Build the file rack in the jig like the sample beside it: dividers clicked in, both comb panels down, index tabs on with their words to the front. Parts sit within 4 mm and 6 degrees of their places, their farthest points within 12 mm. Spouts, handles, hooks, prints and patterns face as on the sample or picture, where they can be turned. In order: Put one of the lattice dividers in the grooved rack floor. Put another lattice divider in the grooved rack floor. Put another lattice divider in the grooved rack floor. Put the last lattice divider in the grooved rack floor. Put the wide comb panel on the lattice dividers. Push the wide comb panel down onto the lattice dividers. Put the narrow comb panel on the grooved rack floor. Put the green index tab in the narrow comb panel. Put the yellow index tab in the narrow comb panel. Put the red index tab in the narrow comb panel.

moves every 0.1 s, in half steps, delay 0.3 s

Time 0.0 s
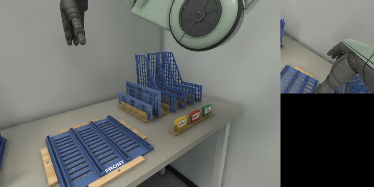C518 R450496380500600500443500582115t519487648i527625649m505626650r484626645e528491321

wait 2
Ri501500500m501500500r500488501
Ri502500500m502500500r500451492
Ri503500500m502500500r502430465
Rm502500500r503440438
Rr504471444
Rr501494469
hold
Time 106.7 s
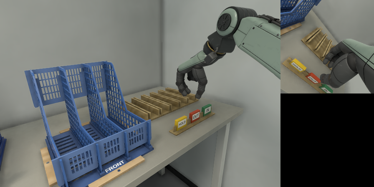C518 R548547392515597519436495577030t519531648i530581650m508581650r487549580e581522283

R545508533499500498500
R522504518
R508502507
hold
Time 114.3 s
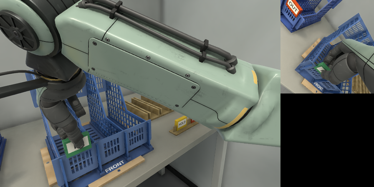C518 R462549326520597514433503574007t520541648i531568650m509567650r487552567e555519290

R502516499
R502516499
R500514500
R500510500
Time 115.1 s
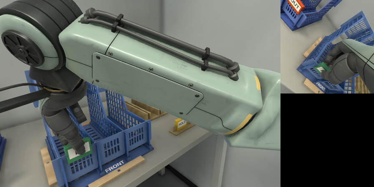C518 R462553326520597514433503574007t520541648i531568650m509566650r487552567e556519290

hold
hold
R501500502t502514495i499494497m499492496
R501498502t501504499i500498499m500498499
Rt500499500i500501500m500501500
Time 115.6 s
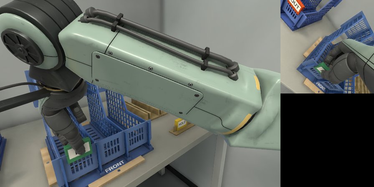C518 R462552325520597514433503574007t520541649i531568650m508566650r487552567e556519290

hold
Rt499500500i500501500m500501500
Rt499500500m500501500
Rt499497500i500503500m500503500
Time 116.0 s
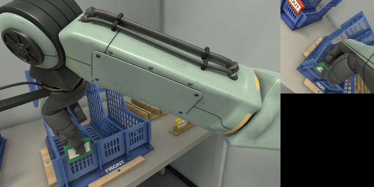C518 R462552326520597514433503574010t521539649i531569650m508568651r487552567e556519290

Rt499493499i500507500m500508499r500498504
Rt499489499i500510500m500512499r500499506
Rt500493500r500499506
Rt500498500r500499507
R500496500t500502500
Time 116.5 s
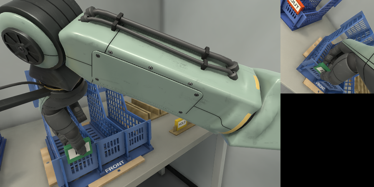C518 R462552326520597514433503574014t520538649i531571650m508570651r487552568e556519290

R500480500t500502500r500498505
R504460502
R524450517500502503500
R547454536
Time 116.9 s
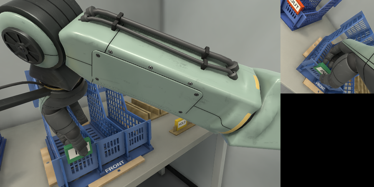C518 R462552326520597514433503574031t519530648i531580650m508581650r487550577e556519290

R568472553501502502500
R580490561
R583500564501500502500
R583502564
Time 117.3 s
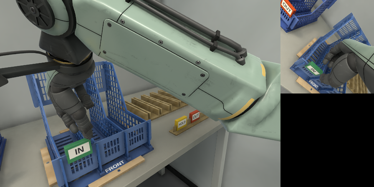C518 R467542330518597514434502575030t520531649i531580650m508581650r487548579e558520291

R584500563503502500500
R583500564503502500500
R583500564501502502500
R583500564501502502500
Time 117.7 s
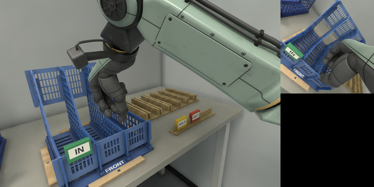C518 R483541342517598514434501575030t520531649i531580650m508581650r487548579e572522291

R583502564
R583506564504502502500
R582516563
R580526561
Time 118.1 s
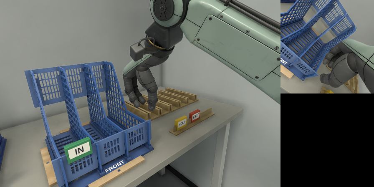C518 R501541356515598514435499576030t520531649i531580650m508581650r487548579e582522286

R575532558503500500500
R566536552503502500500
R550530539503502500500
R534520526
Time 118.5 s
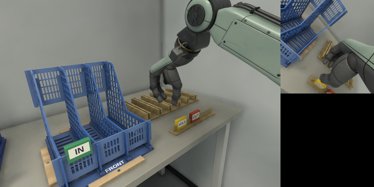C518 R522544372514598515435497576030t520531649i531580650m508581650r487548579e586522281

R516510513
hold
hold
hold
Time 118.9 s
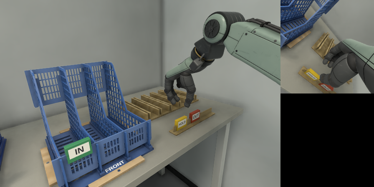C518 R534551381513598516436496576030t520531649i531580650m508581650r487548579e585522278

R500516500
R500534500
R499550498
R499558498
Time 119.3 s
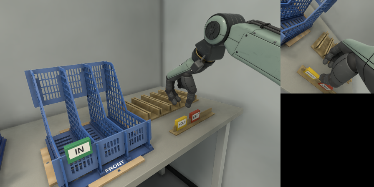C518 R534551382513598517436496576030t520531649i531580650m508581650r487548579e585522278

R500554500501498502500
R500544500t500501500i500498500m500498500
R500534500t500505500i500494500m500495500
R500526500
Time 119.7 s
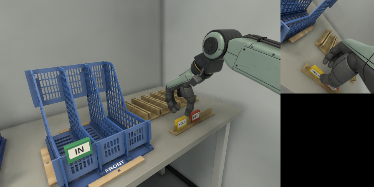C518 R534561382514598516436496577030t520531649i531580650m508581650r487548579e586521276

R500514500t500504500i500494500m500495500
Rt500504500i500494500m500495500
Ri500494500m500495500
R500500500t500504500i500494500m500495500
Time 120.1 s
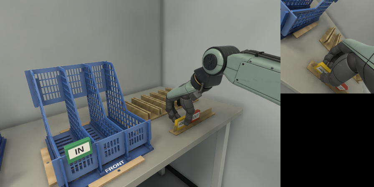C518 R534569382513598517435495576022t520535649i531576650m508577650r487548579e586521274

Rt500504500i500499500m500495500
Rt500504500m500495500
Rt499500500m500495500
Rt500503499i499495499m500499499
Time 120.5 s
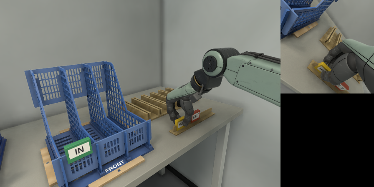C518 R534570382513598517435495576014t520538649i531570650m508572650r487548579e586521274

Rt500507498i499493498m500497498r500500497
Rt501511497i498492498m499496497r500500496
R502498499t501510497
R502482499t501509497r500500497
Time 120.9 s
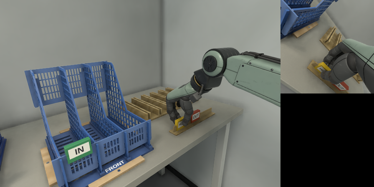C518 R534570382513598517435495576010t520540649i531570651m508568651r487548579e586521274

R500466500r500500497
R500460500r500500497
R500466500r500501497
R500480500r500501497
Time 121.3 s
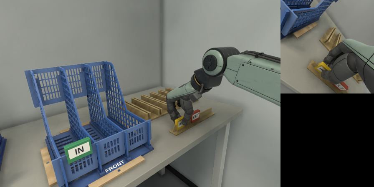C518 R534568382513598517435495576008t520542648i531569651m508568650r487548575e586521274

hold
Rr500501497
hold
R500496500
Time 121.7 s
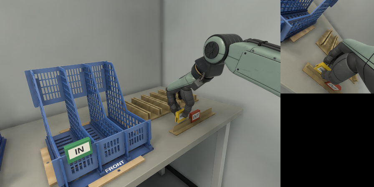C518 R534561382513598517435495576008t519541648i530568651m508568649r487549571e586521275

R499478498r500502499
R492456493
R474438480500502500500
R454430465
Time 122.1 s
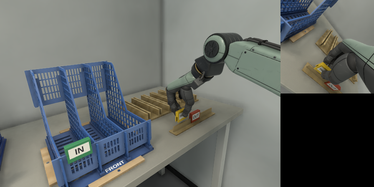C518 R534560382513598517435495576008t519541648i530568651m508568649r487550568e586521275

R438442452497502500500
R426460444
R421476441
R422488439498500501500
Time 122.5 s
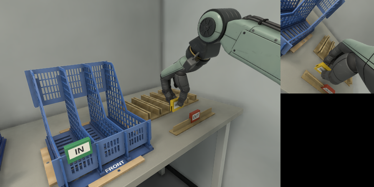C518 R528548377513598517436495576008t519541648i530568651m508568649r487552568e586521278

R421496438
R418500437498502501500
R416500434
R414500436
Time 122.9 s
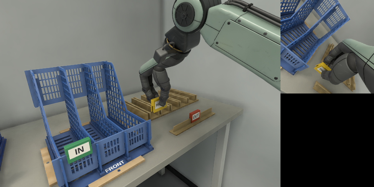C518 R510542363513598516437496577008t519541648i530568651m508568649r487552568e586522283

R416500434497500503500
R418502437
R436508449
R457514466
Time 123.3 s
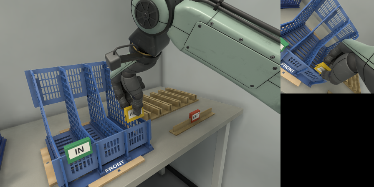C518 R493542350513598516437495578008t519541648i530568651m508568649r487552568e580522288

R478514482
R492506493498500501500
hold
hold
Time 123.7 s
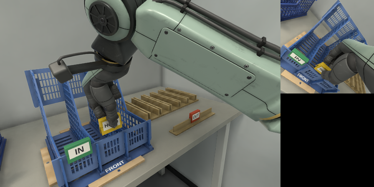C518 R478544338513598515438496578008t519541648i530568651m508568649r487552568e571522290

hold
R501504502t502515495i499491496m500494497
R501508502t502519494i499489496m500492496
R500510500m500491496
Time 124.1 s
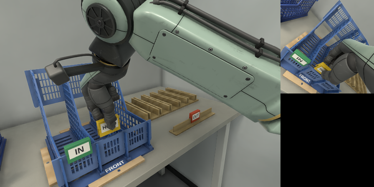C518 R477545338512598515438496578008t519541648i530568651m508568649r487552568e570522290

R500510500
R500512500498500501500
R501512502
R503510500
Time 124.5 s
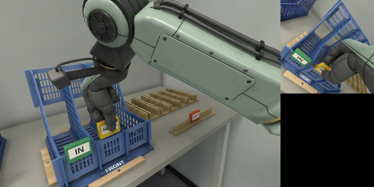C518 R478546338512598515438496578007t519542648i532567650m509568649r487552568e571522290

R502510499
R500512500
R500512500
R500514500
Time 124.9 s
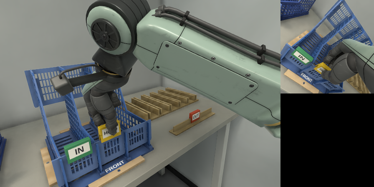C518 R478549338512598514438496578007t519542648i532567650m509568649r487552568e572522290

R500514500t503519493i497490496
R500514500
R500514500
R500514500
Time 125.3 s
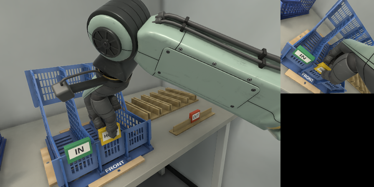C518 R478551338512598514438496578007t519542648i532567650m509568649r487552568e573522290

R501510502
R500500500
hold
hold
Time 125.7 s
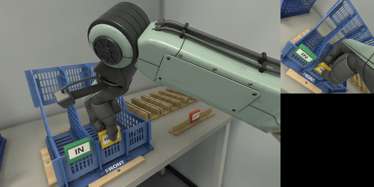C518 R478553338511598514438496578007t519542648i531567650m509568649r487552568e574522289

hold
hold
hold
Rt503518494
R501500502t502509498i499495499m499496499
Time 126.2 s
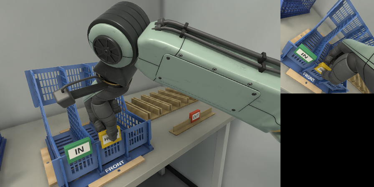C518 R478553338512598514438496578007t519542648i531567650m509568649r487552568e573522289

R501498502t500499500i500501500m500500501
Rm500501500
hold
Rt500500499i500501500m500501499
R500500500t500499500i500502500m500502500
Rt500495500i500506500m500506500r500499501
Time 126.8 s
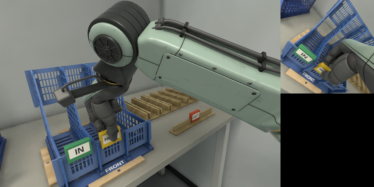C518 R478553338512598514438496578010t519539648i531569650m509569650r487552568e574522289

Rt500490500i500511499m500510500r500498505
Rt500492500m500509500r500499506
Rt500496500i500506500r500499506
R500496500t500500501r500499506
R500478500r500498505
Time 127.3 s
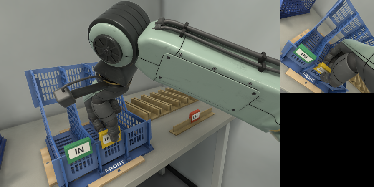C518 R478553338512598514438496578025t519533648i531577650m509577649r487550571e574522289

R504460502r500499504
R521450516500498500500
R543448534
R564468551500500497500
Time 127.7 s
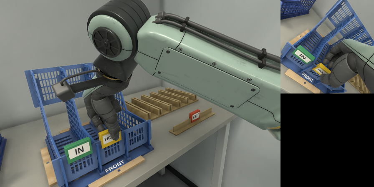C518 R478549338511598514438496578030t519531649i531581650m509580650r487549578e573522289

R579490562
R584500566502498499500
R584500563
R584500563
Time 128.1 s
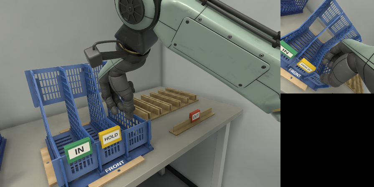C518 R489541347512598514437497578030t519531649i531580650m509580650r487549579e575522289

R583502564
R580506564503500497500
R579510562
R578514561
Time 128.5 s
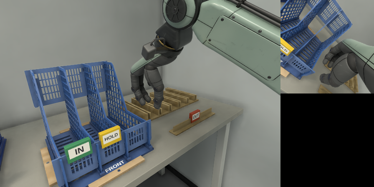C518 R508541361512598515436496577030t519531649i531580650m509580650r487549579e584522285

R578520561502500499500
R579522562
R579524562503498497500
R578524561
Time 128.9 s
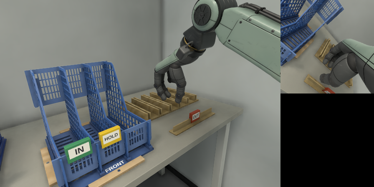C518 R526543375512598515436496577030t519531649i531580650m509580650r487549579e585522280

R574520559
R558516546
R540512530
R521506516
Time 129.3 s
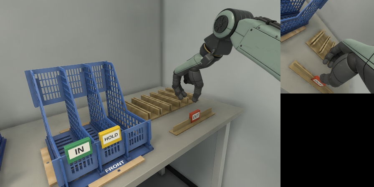C518 R543549389513598516435496576030t519531649i531580650m509580650r487549579e582522281

hold
hold
hold
hold
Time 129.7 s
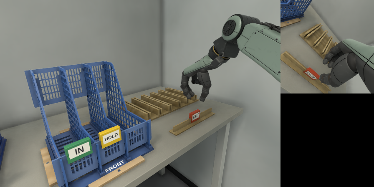C518 R551551395513598517435496576030t519531649i531580650m509580650r487549579e581522285

R500516500
R498534501
R498550501
R500556500
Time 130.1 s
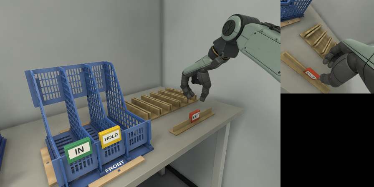C518 R551551395513598517435495576030t519531649i531580650m509580650r487549579e581522285

R500552500
R500544500t500503500i500498500m500499500
R500536500t500506500i500495500m500495500
R500526500t500506500i500495500
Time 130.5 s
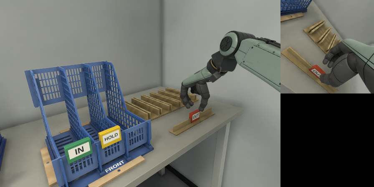C518 R551562395513598517435496576030t519531649i531580650m509580650r487549579e581522282

R502514499t500506500i500494500m500495500
Rt500505500i500494500m500495500
Rt500505500i500494500m500495500
Rt500505500i500494500m500495500
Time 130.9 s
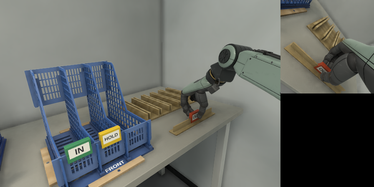C518 R551569395513598517435496576020t519537649i531576650m509576650r487549579e581522281

Rt500506500i500494500m500495500
Rt500500499i499499499m500495500
R500502500499500498500t500504498i499497498m499499499
R500502500t501509497i499495498m499498498r500500498
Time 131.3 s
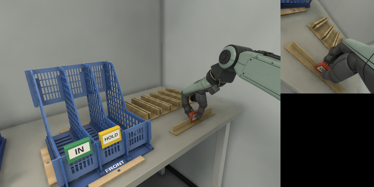C518 R551570395513598517435496576010t519541649i532570651m509570650r487549579e581522281

Rt501513497i499493499m499497498r500500496
Ri499493498
R500496500r500500497
R500482500m500495498r500500497
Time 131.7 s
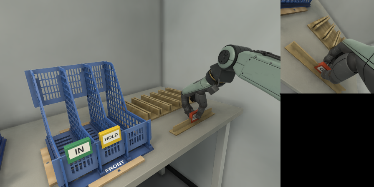C518 R551570395514598516435496576009t519542649i531570650m508569650r487549579e581522281

R500466500r500500497
R500460500i498493498r500500497
R500466500r500501497
R500480500
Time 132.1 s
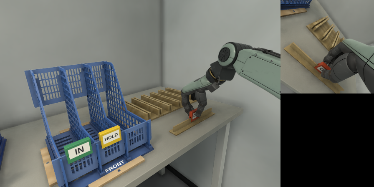C518 R551567395514598516435496576008t519543649i532569650m508570650r487549574e581522281

Rr500501497
hold
hold
R497478500r500501498
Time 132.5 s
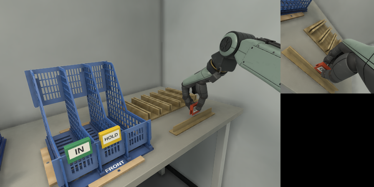C518 R551561395514598517435496576008t519543649i531569650m508569650r487550571e581522282

R492456493
R470446476500502500500
R446446459
R430456446
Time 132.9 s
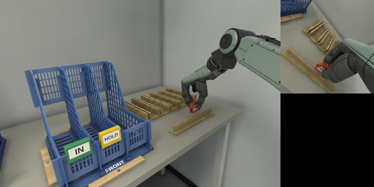C518 R550559395514598516435496576008t519543649i531569650m508569650r487550568e581522283

R424470438500502500500
R424478438
R424480441
R424484441497500500500
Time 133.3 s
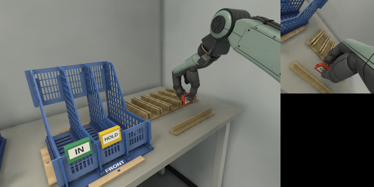C518 R538547385514598517436496577008t519543649i531569650m508569650r487551567e583522281

R422486439497502500500
R422492439
R422496439
R422500439498500501500
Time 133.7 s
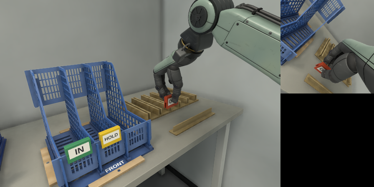C518 R521543371515597516437497578008t519543649i531569650m508569650r487551567e586522281

R421502441498502501500
R429504447
R450512461
R471516477
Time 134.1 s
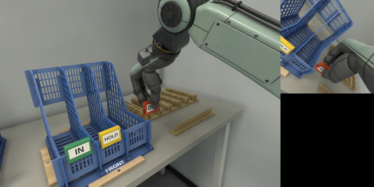C518 R506542359515597516438497578008t519543649i531569650m508569650r487551567e584522285

hold
hold
hold
R500500500
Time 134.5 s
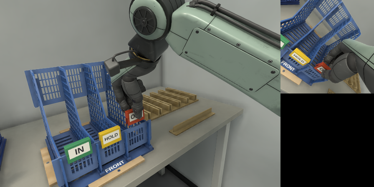C518 R494545350515598516438497579008t519543649i531569650m508569650r487551567e580522288

R500502500t502515495i499492497m499493497r500501501
R500506500t503521493i498489496m499491496
R500510500t503521492
R500512500t503522492i498489496m499490495
R502512499r500500499
